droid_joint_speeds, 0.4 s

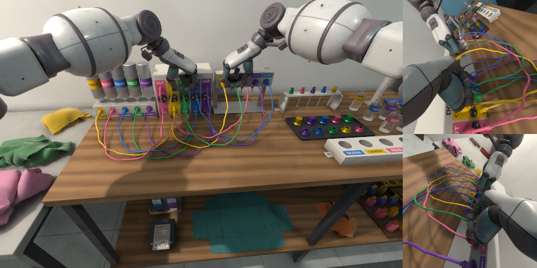R joints 134 33 -96 56 127 -72 -71, 946 -197 941, 12 -3 -99, 5 100 -2, 0, tips 23 48 134, 28 67 137, 9 55 82. L joints 130 24 -89 63 112 -62 -50, 941 6 931, 17 4 -98, -13 99 1, 0, tips 23 -47 134, 28 -65 135, 8 -54 89. Torso joints 285. Base. Head -5 38. Camera 259 -7 1247, 79 -6 -62, -8 -100 0

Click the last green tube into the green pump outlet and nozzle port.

[0.00, -0.01, 0.00, -0.02, 0.00, 0.00, -0.01, 1.00, 0.003, 0.005, -0.004, 0.001, -0.005, -0.005, 0.000, 0.001, -0.003, -0.02, -0.06, 0.03, -0.14, 0.04, -0.09, -0.15, 1.00, 0.000, 0.000, 0.000, 0.000, 0.000, 0.000, 0.000, 0.000, 0.000, 0.000, 0.000, 0.000, 0.000, 0.00, 0.00]
